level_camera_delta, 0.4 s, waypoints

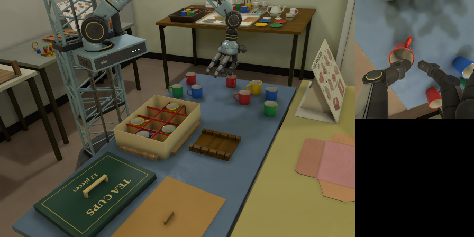R 219 674 1539, -12 99 -10, -77 -15 -62, 13, tips 0 -20 176, 30 125 157, 0 17 177, -30 124 157. Base. Camera 767, -4 52 85, 100 8 0

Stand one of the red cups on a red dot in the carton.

R501525499501500500489t500503501i500500500m500498501r500500499 B500500500
